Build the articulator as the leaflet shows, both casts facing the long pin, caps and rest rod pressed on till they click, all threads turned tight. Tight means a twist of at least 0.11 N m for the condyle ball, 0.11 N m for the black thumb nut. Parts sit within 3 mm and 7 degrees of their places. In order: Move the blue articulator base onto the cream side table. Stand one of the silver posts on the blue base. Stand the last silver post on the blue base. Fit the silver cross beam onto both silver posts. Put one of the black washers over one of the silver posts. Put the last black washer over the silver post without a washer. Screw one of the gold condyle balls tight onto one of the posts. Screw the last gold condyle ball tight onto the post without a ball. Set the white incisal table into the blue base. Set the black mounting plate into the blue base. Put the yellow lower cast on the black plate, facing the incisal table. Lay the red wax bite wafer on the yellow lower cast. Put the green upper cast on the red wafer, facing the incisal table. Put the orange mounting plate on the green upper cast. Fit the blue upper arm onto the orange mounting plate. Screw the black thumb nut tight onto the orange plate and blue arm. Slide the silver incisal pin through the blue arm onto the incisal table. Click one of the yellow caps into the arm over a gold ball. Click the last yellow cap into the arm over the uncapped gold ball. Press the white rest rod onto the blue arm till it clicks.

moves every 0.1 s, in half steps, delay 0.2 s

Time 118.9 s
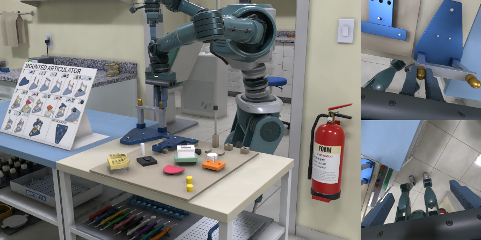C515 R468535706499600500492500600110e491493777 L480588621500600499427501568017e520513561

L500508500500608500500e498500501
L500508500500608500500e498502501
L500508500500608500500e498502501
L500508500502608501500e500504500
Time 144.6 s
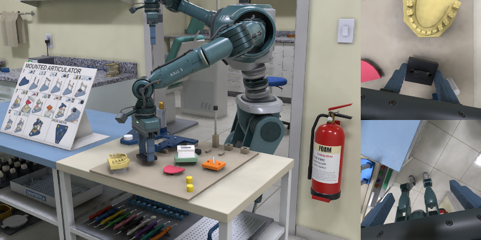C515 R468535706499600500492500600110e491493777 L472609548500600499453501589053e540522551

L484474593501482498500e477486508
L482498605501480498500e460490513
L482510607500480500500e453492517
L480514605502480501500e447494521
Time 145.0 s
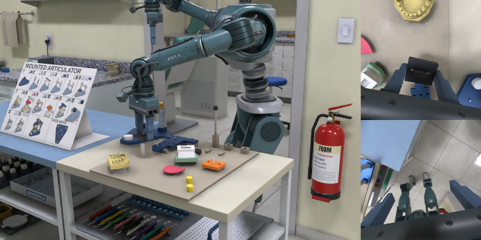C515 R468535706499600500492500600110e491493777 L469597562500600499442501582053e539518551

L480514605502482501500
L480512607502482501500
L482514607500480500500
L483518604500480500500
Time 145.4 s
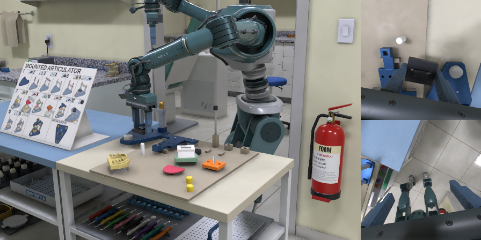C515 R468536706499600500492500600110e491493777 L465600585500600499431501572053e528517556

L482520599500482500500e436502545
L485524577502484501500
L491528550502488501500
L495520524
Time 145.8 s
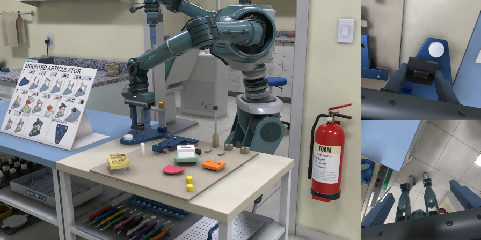C515 R468535706499600500492500600110e491493777 L461604608500600499422501562053e514517564

hold
L500500500
hold
hold
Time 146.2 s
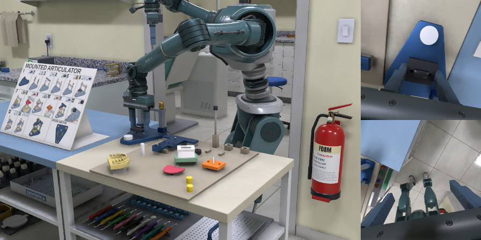C515 R468535706499600500492500600110e491493777 L460608614500600500418500558053e509519568

L501504498
L501510498
L501514498
L500514500
L500512500
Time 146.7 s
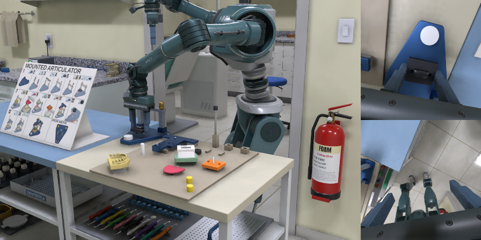C515 R468535706499600500492500600110e491493777 L460609614500600500418500558053e509520568

L500512500
hold
hold
L500500500
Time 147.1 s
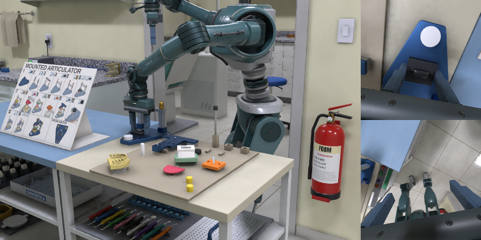C515 R468535706499600500492500600110e491493777 L460611614500600500418500558053e509521569

hold
L500500500500498500510
hold
hold
hold
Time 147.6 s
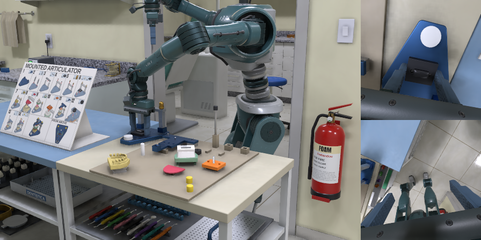C515 R468535706499600500492500600110e491493777 L460612614500600500418500557058e509521569

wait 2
L500480500500502500500
L500458492500506500500
L495450463500512500500
L493456429500518500500e536478471
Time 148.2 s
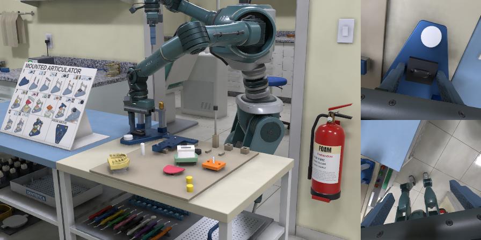C515 R468535706499600500492500600110e491493777 L460610614500600500418500558063e509521569

L491470407500522500500e541484469
L489484398500524500521e540496471
L489492398500524500500e537506474
L489494398500524500500e531504480
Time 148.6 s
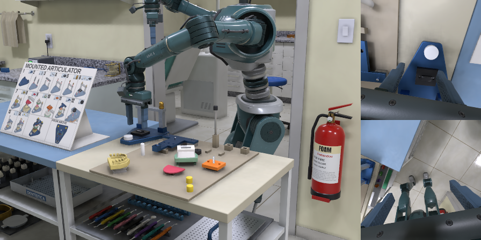C515 R468535706499600500492500600110e491493777 L459601601500600500426500567063e516516563

L490496396500524500500
L488496396498524499500
L487494398498522499500
L490494396498522499500
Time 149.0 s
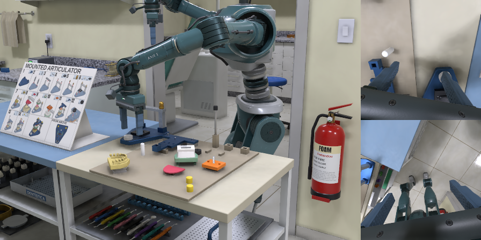C515 R468536706499600500492500600110e491493777 L456600579500600500439500579084e523517558

L489496398500524500500e500504500
L490496396500524500500e493506504
L487498398498524501500e483508509
L488504402498524501500
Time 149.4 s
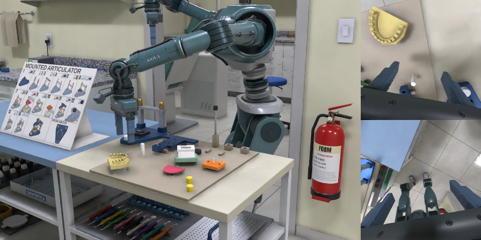C515 R468535706499600500492500600110e491493777 L454598557501600500453501588084e525519557

L489512426498520501500
L494520450498514499500
L497514476
L500506494
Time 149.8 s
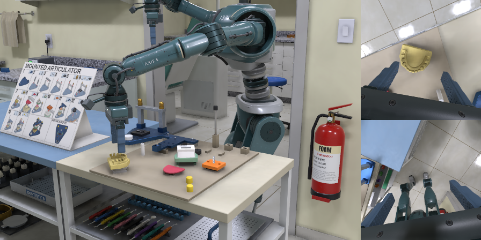C515 R468535706499600500492500600110e491493777 L452599537501600499468501595084e520523560

L500500500499500502500
hold
L500504500
L500522500
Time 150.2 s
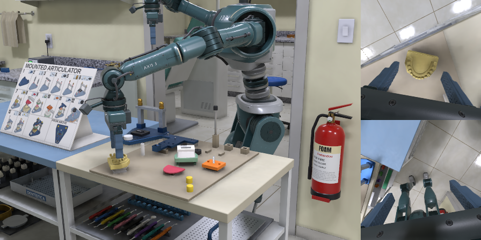C515 R468535706499600500492500600110e491493777 L452601534501600499471501596084e519524561

L500540500
L500542500
L500534500
L500518500
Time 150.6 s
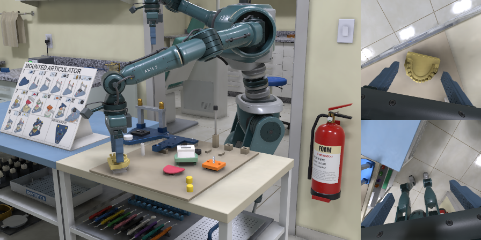C515 R468535706499600500492500600110e491493777 L452605534501600499471501596084e518527562

L500506500
hold
L500500500500500500460
L500500500500500500460
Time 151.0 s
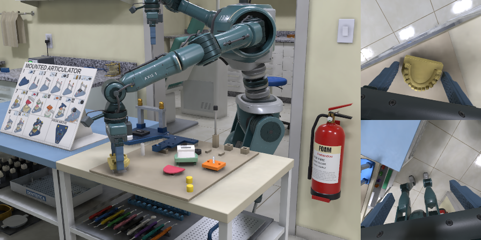C515 R468535706499600500492500600110e491493777 L452610534500600499471501596084e517529563

L500500500500500500460
L500500500500500500460
L500500500500500500490
L500500500500500500490
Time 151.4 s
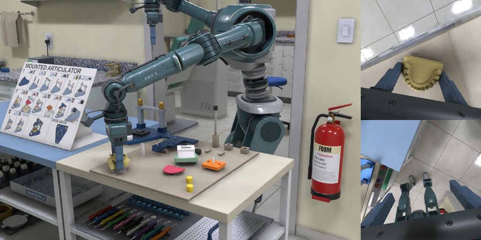C515 R468535706499600500492500600110e491493777 L452610534500600499471501596071e517529563

L500500500500500500490
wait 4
L498482501500510500500
L496466505500520500500
L487462515500528500500
L479468527500534500500
L472480535500538500500
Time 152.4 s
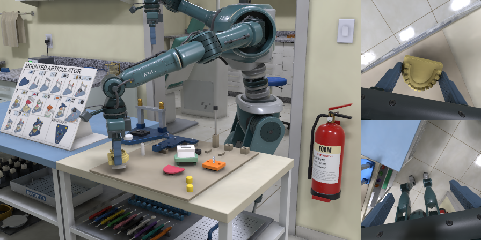C515 R468535706499600500492500600110e491493777 L451606535500600499480501598071e517528562

L470490537500538500500e478490516
L473496540500538500500
L479496542500538500500
L486498546500538500500
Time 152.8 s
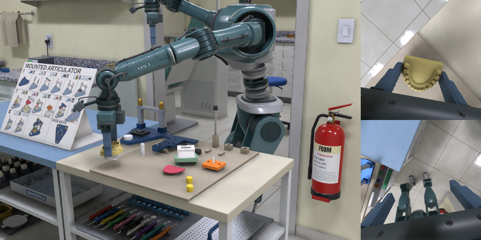C515 R468536706499600500492500600110e491493777 L446602542501600499508501600071e514526564

L492498546502538501500
L498496547502538501500
L504494547499538502500
L511494547499536502500
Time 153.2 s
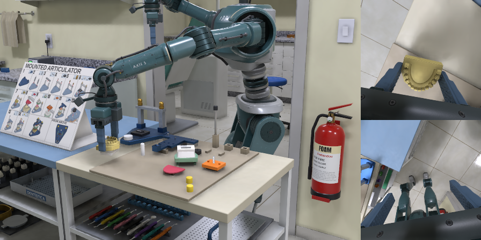C515 R468535706499600500492500600110e491493777 L443602552500600500536500593071e513525565

L513496546500536500500
L515496546501538498500e509488492
L513496548502538499500e509488492
L513494546502538501500e508492494
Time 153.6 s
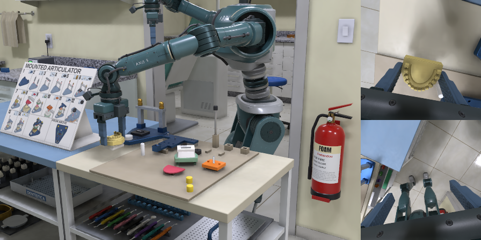C515 R468535706499600500492500600110e491493777 L445601562500600499560501580071e516523562

L516496545500538500500e510490495
L515496546500538500500
L513496546500538500500
L513496546500538500500
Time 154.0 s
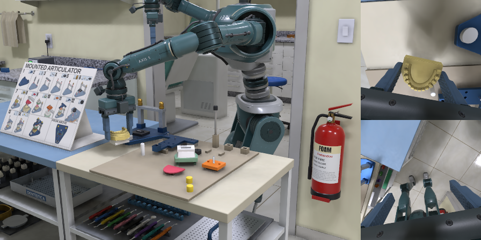C515 R468535706499600500492500600110e491493777 L448601572500600500581500559071e518520561

L513494546500536500500
L515494546500536500500
L515496546500538500500
L513496546501538498500
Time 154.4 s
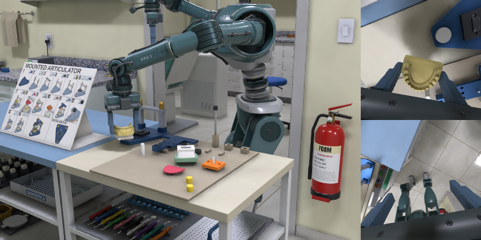C515 R468535706499600500492500600110e491493777 L451600582500600500594500535071e519520561

L513496546501538498500
L513496548500538500500e492494506
L514496548500538500500e492492506
L515496546500538500500e494492505
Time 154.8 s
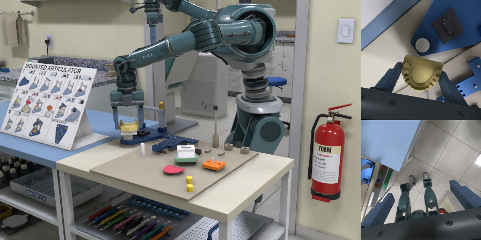C515 R468535706499600500492500600110e491493777 L454599592501600500600499507071e518519561

L514496544500538500500e494496505
L513496546500538500500e489496509
L513496546500536500500e486498510
L515500546500538500500e486500510
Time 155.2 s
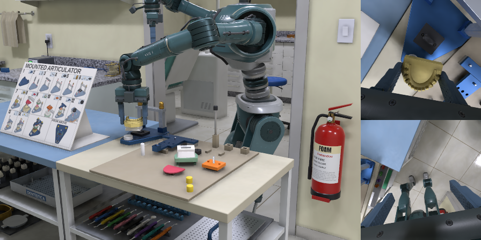C515 R468536706499600500492500600110e491493777 L456598602500600500598500479071e516518563

L513504546502538501500e483498514
L513512540501536498500
L510516530500532500500
L505512518500520500500
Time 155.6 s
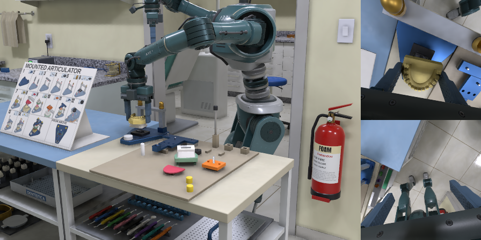C515 R468536706499600500492500600110e491493777 L459599611500600500588500452071e513518565

hold
hold
hold
L500504500
L498510499
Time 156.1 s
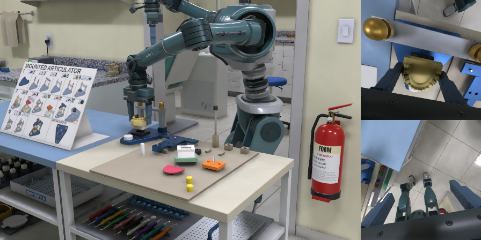C515 R468535706499600500492500600110e491493777 L460601615501600500581499442071e511519567

L498512499
L500510500499500502500
L500510500
L500512500
